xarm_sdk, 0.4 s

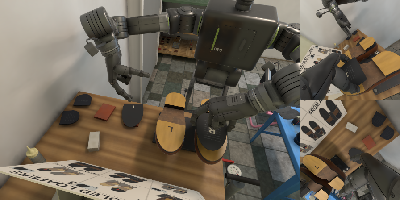R 497 -273 199, -19 84 -51, 21 -47 -85, 96, tips 15 -12 123, 24 105 125, 6 107 126, -10 40 66, -22 39 59. L 539 -13 176, 0 -6 -100, -15 99 -6, 86, tips 16 3 125, 23 -99 125, 6 -98 126, -10 -43 56, -22 -42 51. Base. Camera 907 -87 578, -68 -23 -70, -36 93 4
right.set_servo_cartesian([497.4, -272.5, 199.0, -121.0, -4.9, 16.0])
right.set_gripper_position(850)
right.move_thumb(15.1, -11.9, 123.1)
right.move_index(23.8, 105.0, 124.6)
right.move_middle(5.9, 106.6, 125.5)
right.move_ring(-9.9, 40.2, 66.2)
right.move_little(-21.7, 39.1, 59.5)
left.set_servo_cartesian([539.0, -13.1, 176.4, -176.5, -0.4, -171.6])
left.set_gripper_position(760)
left.move_thumb(15.7, 2.7, 124.7)
left.move_index(23.4, -98.6, 125.3)
left.move_middle(5.8, -97.7, 125.6)
left.move_ring(-9.8, -42.6, 55.6)
left.move_little(-21.8, -41.8, 50.7)
base.move(0.0, 0.0, 0.0)

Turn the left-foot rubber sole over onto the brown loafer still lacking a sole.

right.set_servo_cartesian([485.8, -281.8, 162.9, -148.4, -3.8, 20.4])
right.move_thumb(15.1, -11.6, 123.4)
right.move_index(23.1, 105.8, 124.3)
right.move_middle(5.8, 106.7, 125.5)
right.move_ring(-9.9, 39.9, 65.5)
right.move_little(-21.5, 39.1, 59.6)
left.set_servo_cartesian([542.5, -1.5, 160.8, -180.4, 0.0, -171.6])
left.set_gripper_position(631)
left.move_thumb(14.7, -8.3, 125.7)
left.move_index(23.7, -93.2, 126.3)
left.move_middle(5.8, -91.8, 125.0)
left.move_ring(-9.9, -42.8, 55.4)
left.move_little(-21.5, -41.8, 50.7)
base.move(-0.1, 0.1, 0.0)
